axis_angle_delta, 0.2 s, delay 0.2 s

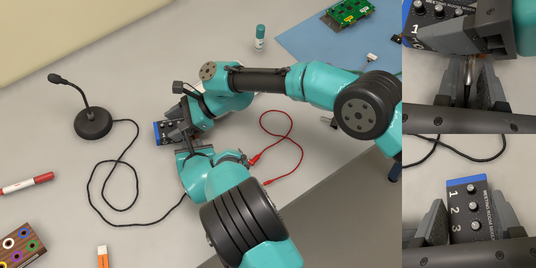R 855 -10 43, 42 70 -57, 86 -52 0, 55. L 781 -8 24, 71 -43 -56, -52 -86 0, 26. Camera 221 415 1186, 42 -34 -84, -66 -75 -3

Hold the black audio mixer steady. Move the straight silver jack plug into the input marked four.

right position: 0.0 -0.1 -0.1; rotation: -0.83 -0.56 -0.04 0.5; gripper: 7.8
left position: -1.0 0.6 0.8; rotation: -0.08 0.99 -0.15 0.1; gripper: 3.4
